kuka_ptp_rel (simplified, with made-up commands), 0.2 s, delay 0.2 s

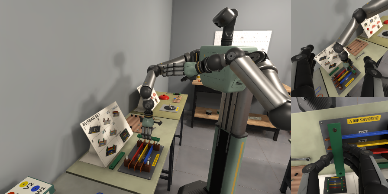R joints 72 22 -99 81 -71 -13 100, 522 -97 940, -1 3 -100, 67 74 2, 23, tips 0 -25 144, 23 15 146, 0 16 146, -23 17 146. L joints 42 52 -14 144 -65 0 163, 434 48 1381, 37 -85 -37, -88 -21 -42, 126, tips 0 76 145, 23 -74 147, 0 -74 147, -23 -74 147. Torso joints 932. Base. Camera 906 837 1548, -34 -89 -31, -93 36 1

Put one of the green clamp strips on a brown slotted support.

R: PTP_REL {A1 -0.49, A2 0.44, A3 -0.01, A4 0.37, A5 0.97, A6 -0.48, A7 -0.34}
R: GRIP(8.2)
